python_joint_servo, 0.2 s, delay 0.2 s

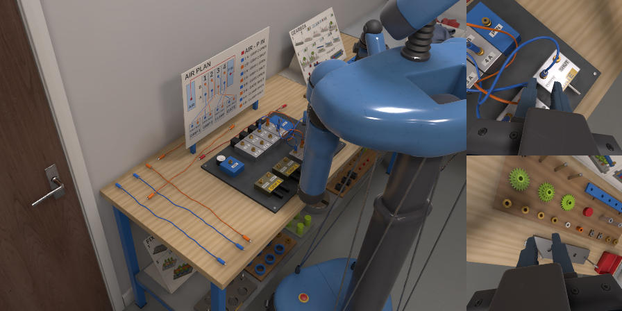R joints 10 44 86 -2 -109 -75, 694 -330 240, 34 -9 -94, 84 -42 34, 24. L joints -28 -3 133 1 -96 -2, 439 22 134, 48 -28 -83, -50 -87 0, 24. Torso joints 695. Base. Camera -837 858 1279, 70 -26 -66, -34 -94 2
right.servo_j([0.173, 0.771, 1.494, -0.034, -1.909, -1.304])
right.gripper.move(0.024)
left.servo_j([-0.480, -0.053, 2.321, 0.026, -1.684, -0.031])
left.gripper.move(0.024)
torso.move(0.695)
base.move(0.000, 0.000, 0.000)

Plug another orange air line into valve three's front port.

right.servo_j([0.171, 0.771, 1.497, -0.036, -1.911, -1.303])
left.servo_j([-0.352, 0.073, 2.490, -0.022, -1.964, -0.229])
